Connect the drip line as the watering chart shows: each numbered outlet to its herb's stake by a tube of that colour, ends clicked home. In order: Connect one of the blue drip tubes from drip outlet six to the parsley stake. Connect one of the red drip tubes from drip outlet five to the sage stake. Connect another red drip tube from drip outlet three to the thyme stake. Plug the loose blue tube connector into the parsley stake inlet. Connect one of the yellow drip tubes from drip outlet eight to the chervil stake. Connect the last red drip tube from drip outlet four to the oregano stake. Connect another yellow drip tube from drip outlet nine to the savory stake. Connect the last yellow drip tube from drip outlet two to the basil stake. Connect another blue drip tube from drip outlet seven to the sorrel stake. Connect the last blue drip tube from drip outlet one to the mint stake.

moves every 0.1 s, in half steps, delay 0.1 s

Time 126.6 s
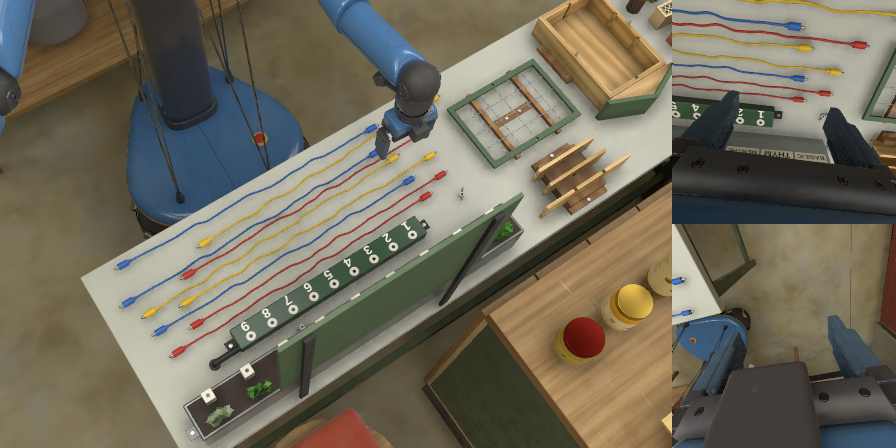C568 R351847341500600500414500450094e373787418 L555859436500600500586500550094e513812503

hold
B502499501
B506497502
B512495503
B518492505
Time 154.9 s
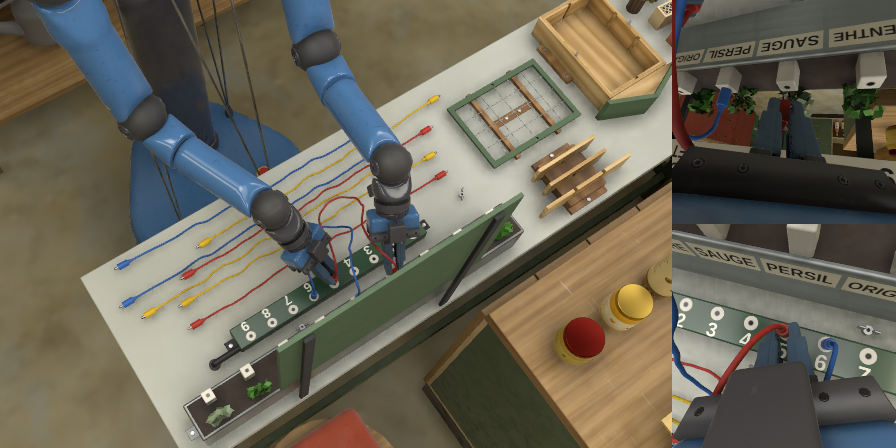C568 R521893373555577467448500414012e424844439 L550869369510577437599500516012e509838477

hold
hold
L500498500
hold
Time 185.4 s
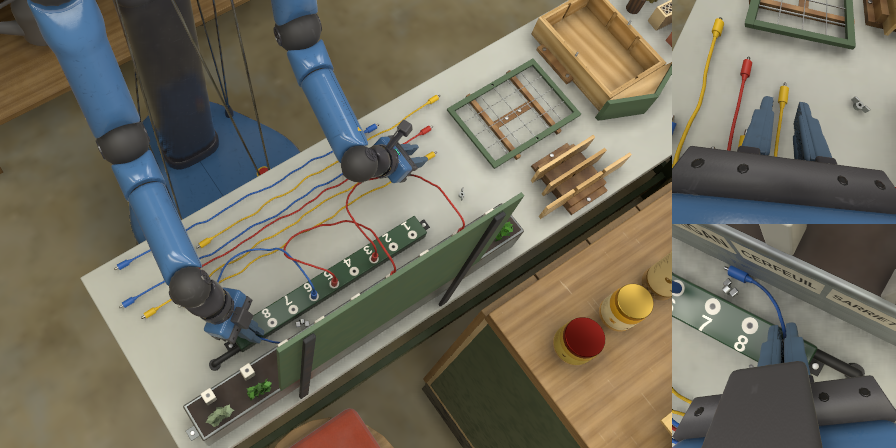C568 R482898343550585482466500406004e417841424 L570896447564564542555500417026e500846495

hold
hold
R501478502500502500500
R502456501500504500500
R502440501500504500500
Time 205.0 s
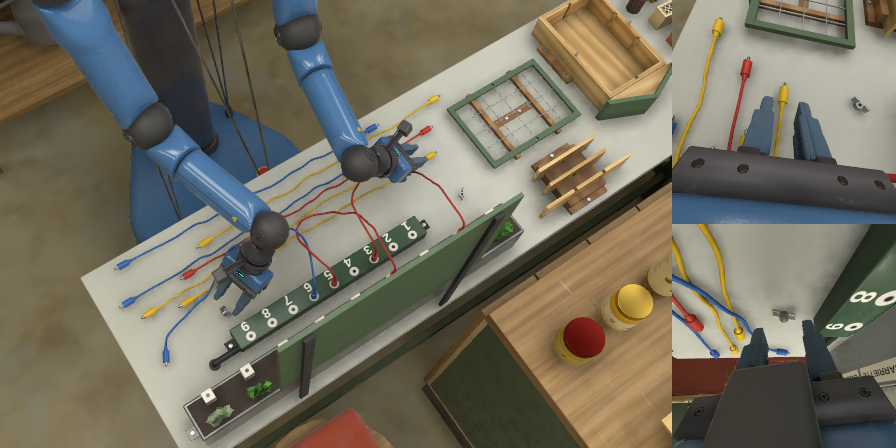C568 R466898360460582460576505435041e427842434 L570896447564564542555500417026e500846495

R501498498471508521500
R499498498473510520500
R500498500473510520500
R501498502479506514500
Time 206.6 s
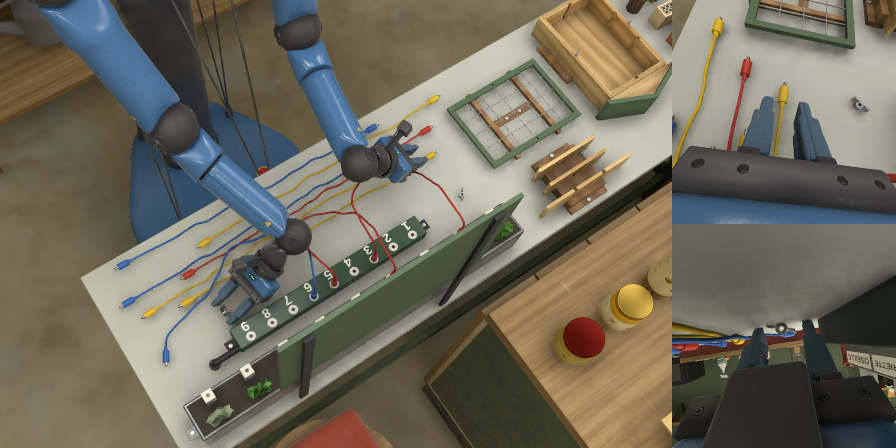C568 R463905356438557446566500425041e441834428 L570896447564564542555500417026e500846495

hold
hold
R501504502502500499497
hold
hold
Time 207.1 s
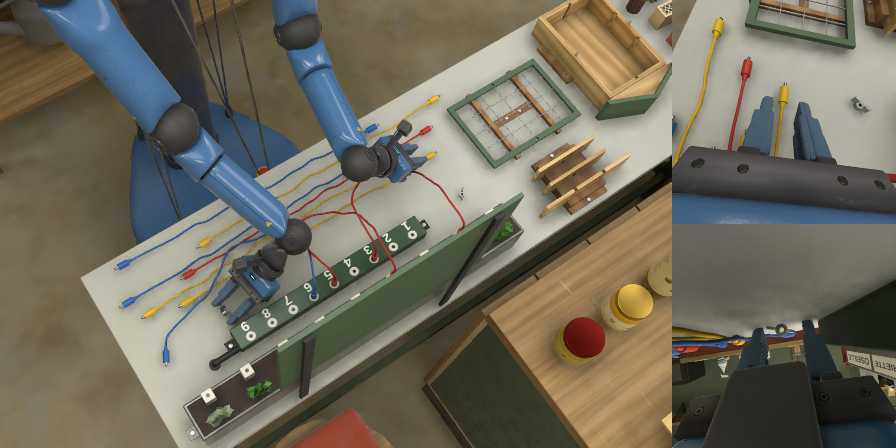C568 R463905356438557446565500424041e442834428 L570895448564564542555500417026e500846495

R501504502502500499497
hold
R498504501501500498497
hold
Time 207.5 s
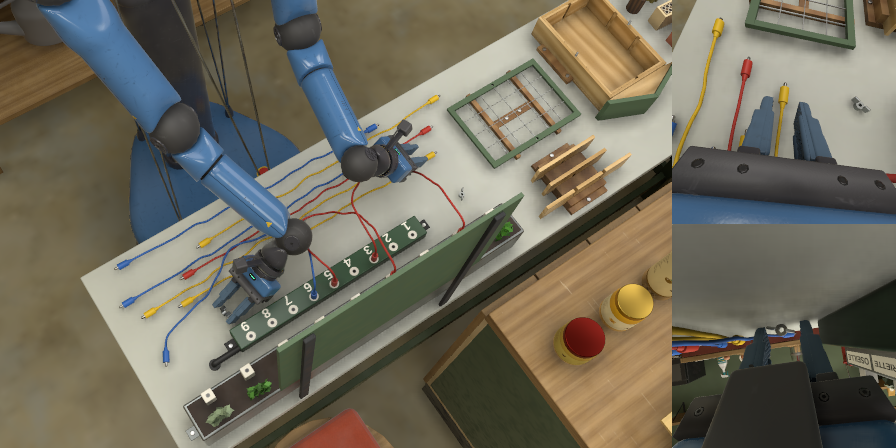C568 R463905356438557446565500424033e442834428 L570895448564564542555500417026e500846495

R498504501502500499497
hold
R500504500500500500497
hold
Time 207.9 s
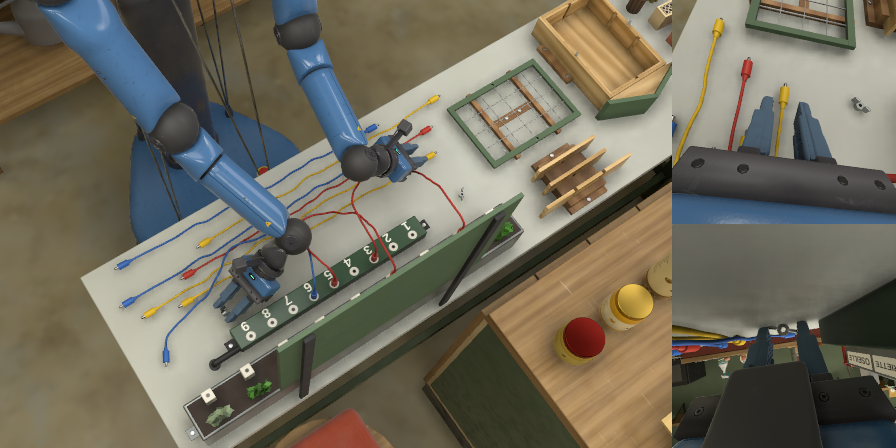C568 R463905356438557446565500424029e442834428 L570895448564564542555500417026e500846495

hold
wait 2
R499484496505504495500
R500462494509508489500
R504444493510512485500
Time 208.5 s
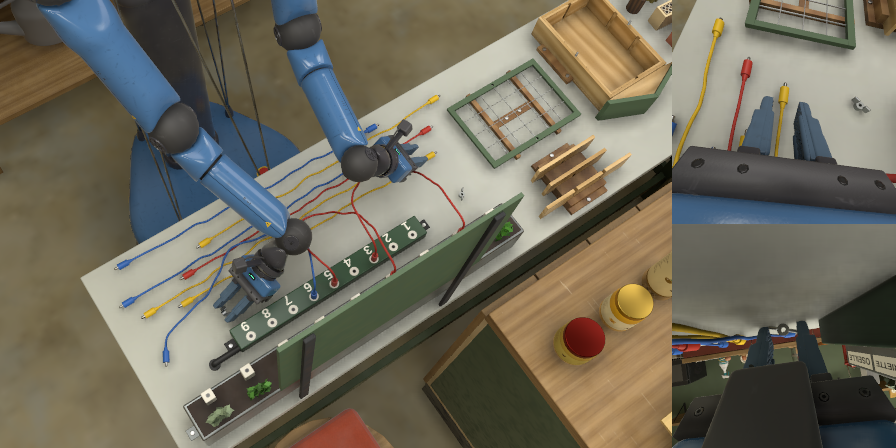C568 R463904356438559448564500423029e441834428 L570896448564564542555500417026e500846495

R506440492512516482500
R509454493510520478500
R509472493509522474500
R511482495509524473500
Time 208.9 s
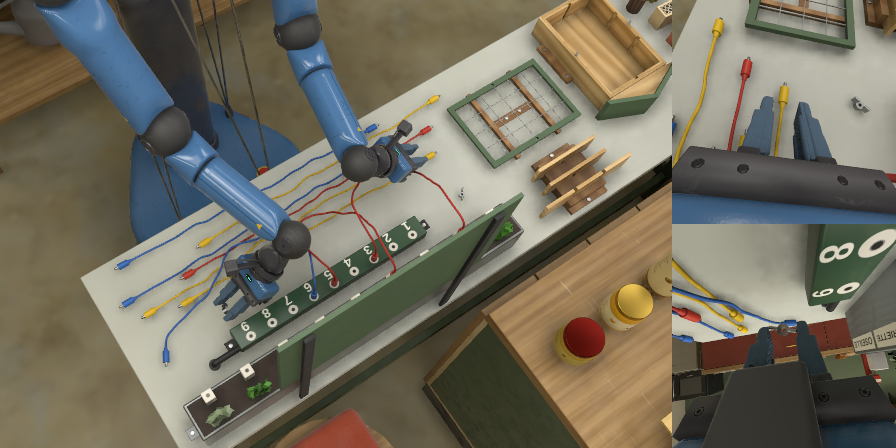C568 R465892354442571460555498416029e437836427 L570895448564564542555500417026e500846495

R513484494509524473500
R515482496509524473500
R513482496509524473500
R515482496509522473500
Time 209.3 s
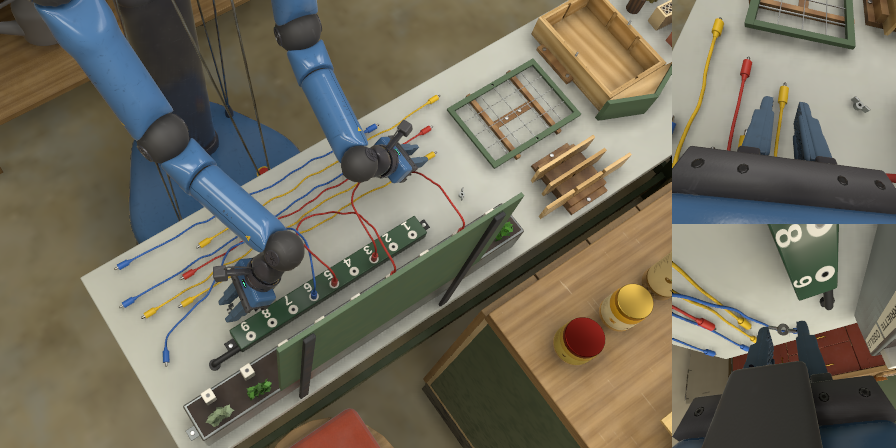C568 R468888353453585476538494407029e437834422 L570896447564564542555500417026e500846495

R517482495509522473500
R517482495509524473500
R518484497511524474500
R520488496511522474500
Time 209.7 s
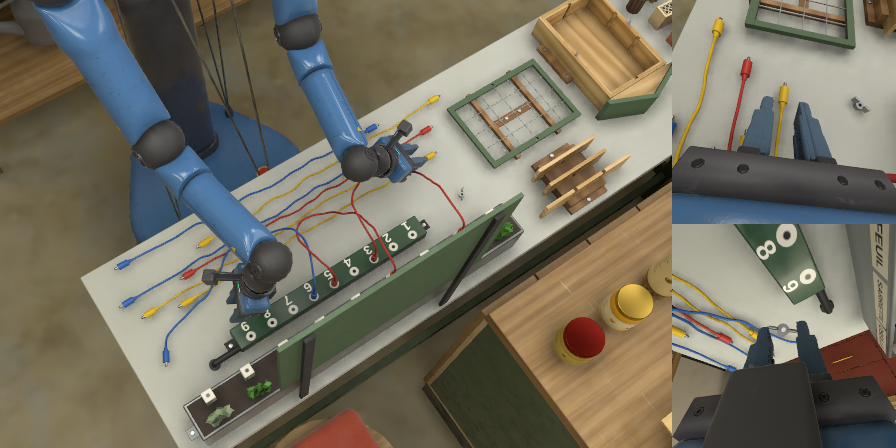C568 R471884352469594489519494402029e436833418 L570896448564564542555500417026e500846495

R522490496509522473500
R524492497503524474500
R524494497499528475500
R527498499495528476500
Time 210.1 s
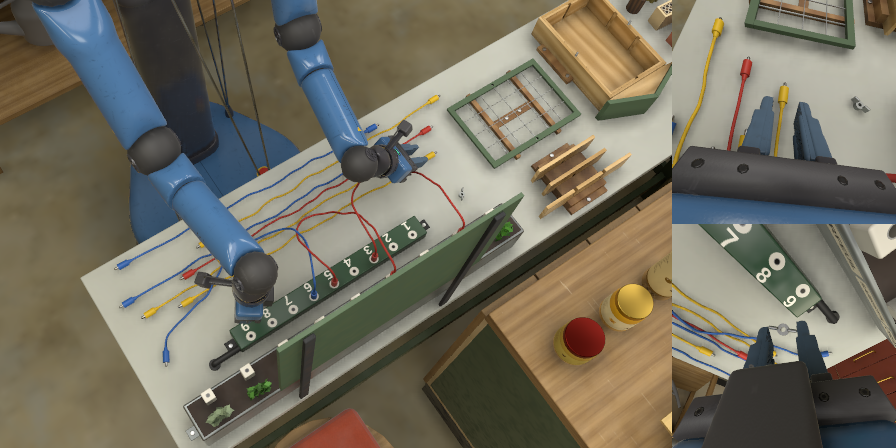C568 R476882351488599498500498400029e434832415 L570896447564564542555500417026e500846495

R529502500494528479500
R531504499492530479500
R531506499492530479500
R534508501492530479500
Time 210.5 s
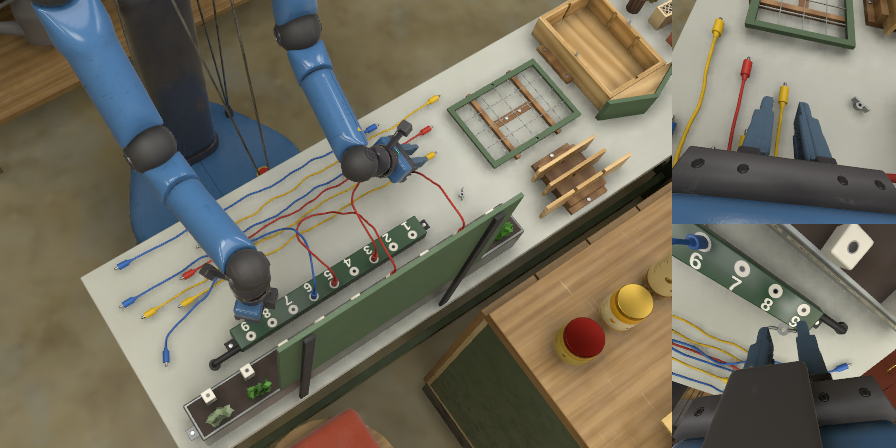C568 R483882351504600495477496403029e431834417 L570896447564564542555500417026e500846495

R534510501490530480500
R533508499490530480500
R533508499492528479500
R533508499492528479500
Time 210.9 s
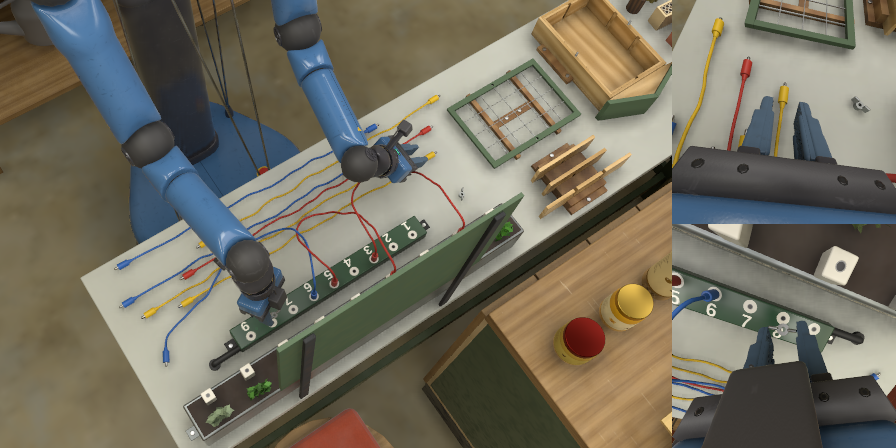C568 R490884351517597485454495411029e430836421 L570896447564564542555500417026e500846495

R531508499490530480500
R529512500490530480500
R529514498490530480500
R530526498491528484500
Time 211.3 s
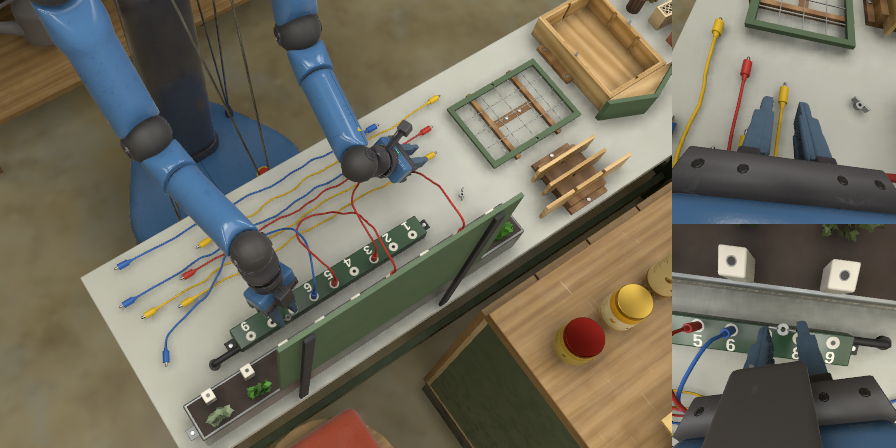C568 R497886350527593474435498424029e428839425 L570896447564564542555500417026e500846495

R532538497490526488500
R526544495491522492500
R518540497494518493500
R510522497497510497500
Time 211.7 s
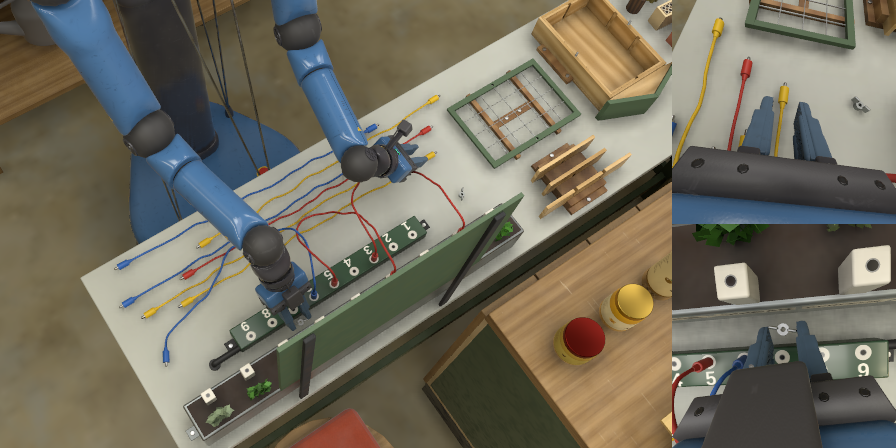C568 R504894350529588462421500439029e429839428 L570896448564564542555500417026e500846495

hold
hold
hold
hold
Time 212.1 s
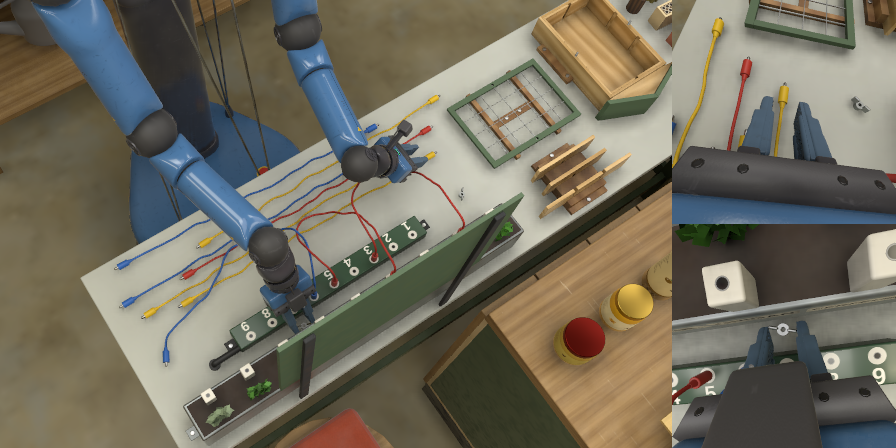C568 R505897349529587459418500443029e430839428 L570896447564564542555500417026e500846495

hold
R501514498
R503528495
R503534495
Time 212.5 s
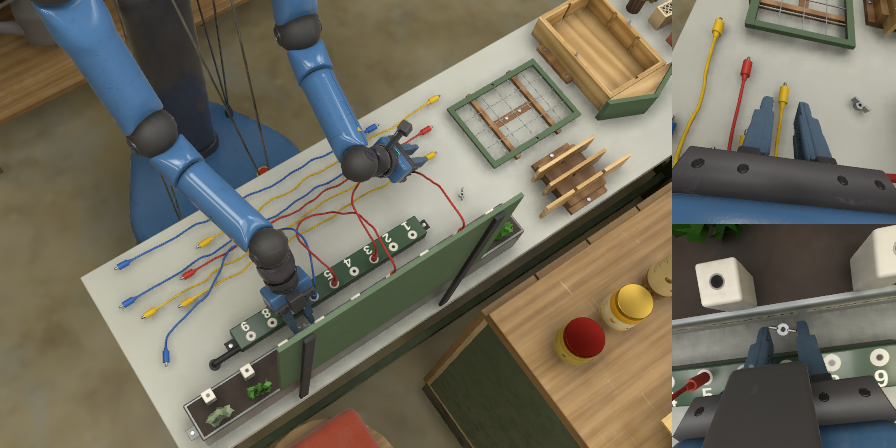C568 R505899349529587459418500442029e431839428 L570896448564564542555500417026e500846495

R501532498
R499524498
R500514500
hold
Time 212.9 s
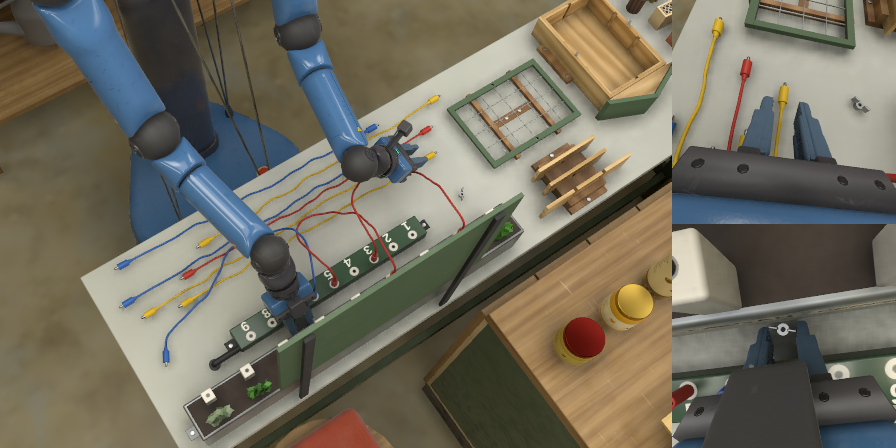C568 R506906348529587459418500443029e432838426 L570896447564564542555500417026e500846495

R499504502500502500511
hold
hold
hold
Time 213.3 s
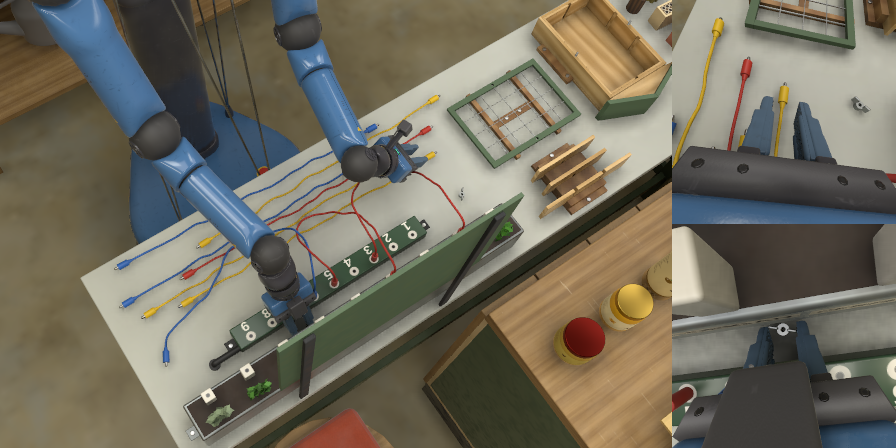C568 R506906348529586459418501443035e432837426 L570896447564564542555500417026e500846495

hold
R499502502
hold
hold
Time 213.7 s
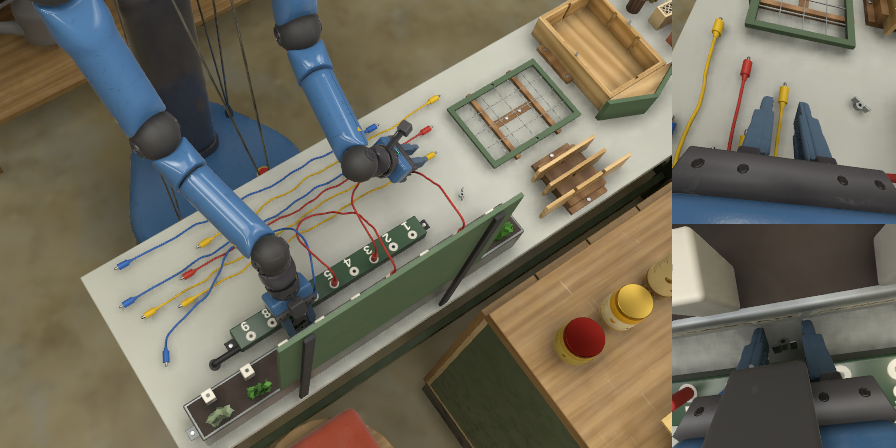C568 R506906348529587459418501443040e432837426 L570896447564564542555500417026e500846495

R497482503
R495462505501498502500
R489444505501492504500
R480440504502486508500
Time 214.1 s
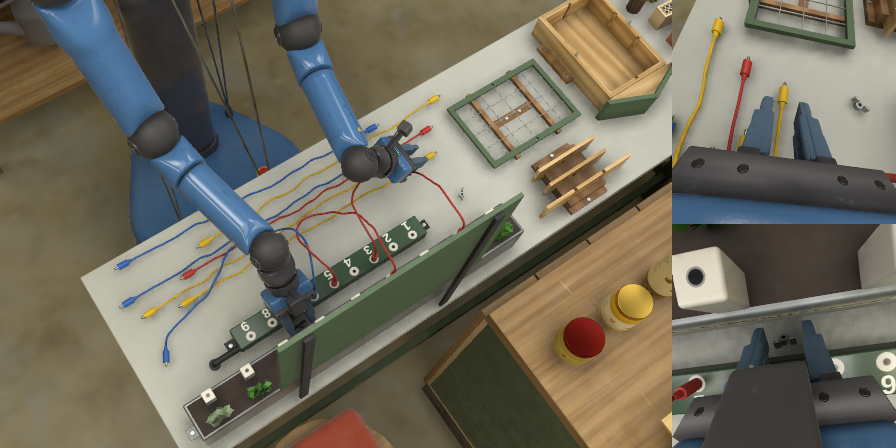C568 R505900349528587460418500442040e431838427 L570896447564564542555500417026e500846495

R468446505504478513500
R459454503505472517500
R457462502506470519500
R456466500506468519500
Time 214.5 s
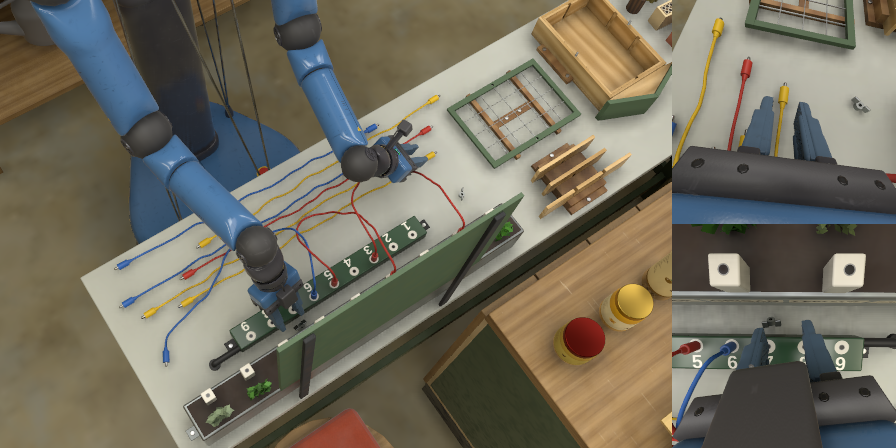C568 R497889350526591467430494428040e428840427 L570896448564564542555500417026e500846495

R458472499507468519500
R458478498508468521497
R458482498506468521500
R459486495506470519500
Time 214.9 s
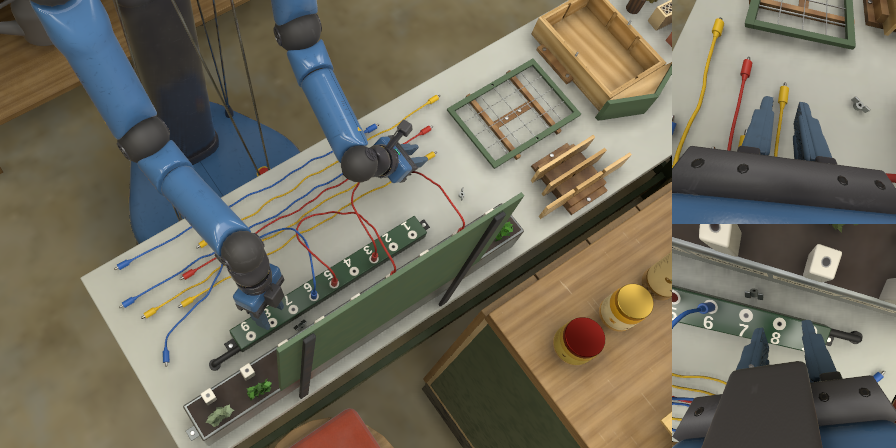C568 R488883350518596477452489413039e427839424 L570896448564564542555500417026e500846495

R461490495507470519497
R461494495507470519500
R461496495506468519497
R461496495506468519500
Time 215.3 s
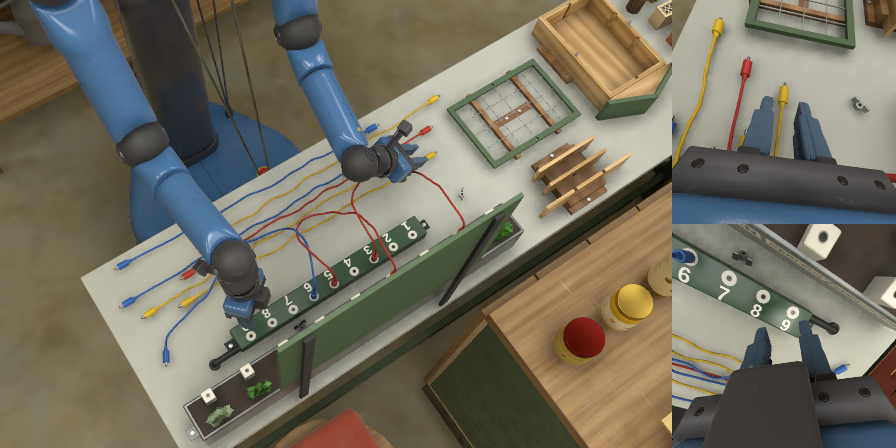C568 R479881348509599485475488404031e427837421 L570896447564564542555500417026e500846495

R460496493506470519497
R460498493506470519500
R460498493506470519500
R462496492506470519500
